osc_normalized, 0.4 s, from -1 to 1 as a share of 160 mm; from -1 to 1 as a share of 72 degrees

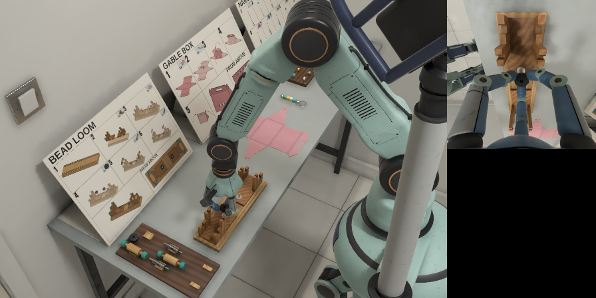R 368 133 64, -1 -1 -100, 87 -49 0, 20, tips 0 -18 146, 16 9 146, -16 9 146. Base. Camera -49 798 1070, 38 -60 -71, -85 -53 0

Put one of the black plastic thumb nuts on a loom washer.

[-0.005, 0.002, -0.092, 0.000, 0.000, 0.000, 0.93, 0.000, 0.000, 0.000, 0.000, 0.000, 0.000, 0.000, 0.000, 0.000, 0.000, 0.000, 0.000]
